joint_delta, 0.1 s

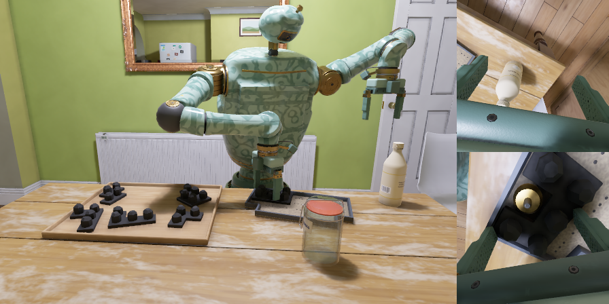R joints 88 33 -94 120 -145 104 -49, 427 -104 689, 0 0 -100, 97 26 0, 99. L joints 3 120 25 133 143 -90 77, 403 304 916, 0 0 -100, 0 100 0, 110. Torso joints 153. Base. Camera 1243 -393 1040, -95 19 -25, 20 98 0

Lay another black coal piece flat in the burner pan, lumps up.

R517503508512514515498500 B500500500
